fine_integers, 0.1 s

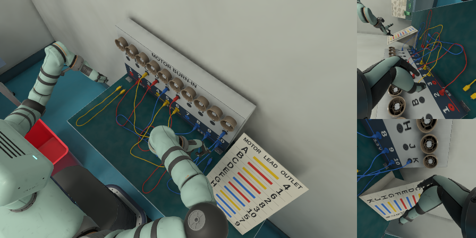R 481 -259 280, -11 -57 -81, 98 -17 -1, 60, tips 13 -11 103, 13 88 104, 5 36 62. L 501 298 243, 57 1 -82, -1 100 1, 12, tips 13 -22 105, 13 -57 105, 5 -37 62. Base. Camera 228 -337 1075, 37 27 -89, 65 -76 4
48114,-25865,27954,20432,17184,-6611,5998,1276,-1058,10323,1300,8767,10432,523,3632,6249,50079,29801,24255,-71,25310,108,1249,1253,-2182,10452,1271,-5714,10550,539,-3668,6196,0,0,0

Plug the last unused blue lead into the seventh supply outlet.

50002,-20108,26919,20177,17382,-6593,6006,1258,-1031,10331,1325,8904,10423,521,3631,6237,50064,29863,24205,-72,25310,79,1237,1265,-2179,10453,1267,-5675,10543,531,-3676,6131,0,0,-2
